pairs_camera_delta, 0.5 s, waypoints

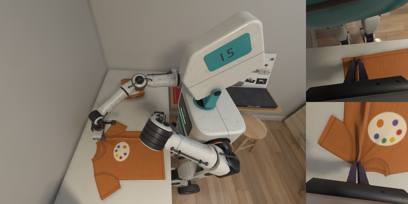R -335 245 936, -14 64 76, 1 77 -64, 6. L 44 247 943, 5 64 76, 0 76 -64, 10. Base. Camera 1675, 1 -64 -77

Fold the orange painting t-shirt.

R: position x=+0 y=+2 z=+2 rotation rx=+0.1 ry=+0.1 rz=-0.1 grip=+2 | L: position x=+0 y=+3 z=+1 rotation rx=+0.1 ry=+0.3 rz=-0.3 grip=-3 | base forward=+0 left=+0 turn_left=+0.0
